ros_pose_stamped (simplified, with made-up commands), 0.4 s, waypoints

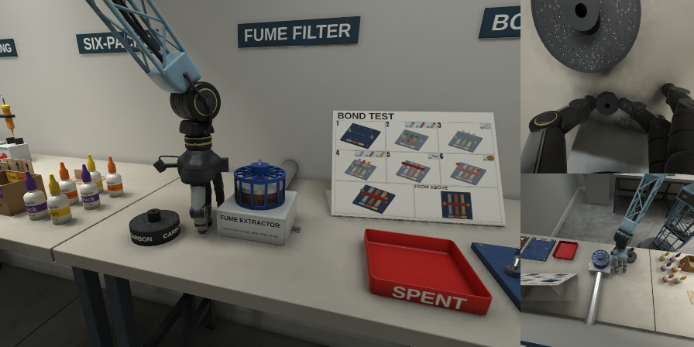R 820 41 24, 1 0 -100, 35 94 0, 34, tips 0 -30 175, 30 94 176, 0 27 178, -30 95 177. Camera 720 -564 334, 36 88 -31, 93 -38 0
pose: {position: {x: 0.8199, y: 0.0412, z: 0.0242}, orientation: {x: 0.177, y: 0.984, z: 0.001, w: 0.003}}
gripper: {position: 0.0337}
thumb: {thumb_x: 0.0000, thumb_y: -0.0296, thumb_z: 0.1755}
index: {index_x: 0.0303, index_y: 0.0943, index_z: 0.1759}
middle: {middle_x: 0.0000, middle_y: 0.0273, middle_z: 0.1781}
ring: {ring_x: -0.0303, ring_y: 0.0946, ring_z: 0.1765}

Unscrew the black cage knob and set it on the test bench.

pose: {position: {x: 0.8201, y: 0.0413, z: 0.0325}, orientation: {x: 0.177, y: 0.984, z: 0.001, w: 0.003}}
gripper: {position: 0.0413}
thumb: {thumb_x: 0.0000, thumb_y: -0.0350, thumb_z: 0.1755}
index: {index_x: 0.0303, index_y: 0.1004, index_z: 0.1728}
middle: {middle_x: 0.0000, middle_y: 0.0321, middle_z: 0.1779}
ring: {ring_x: -0.0303, ring_y: 0.1007, ring_z: 0.1735}
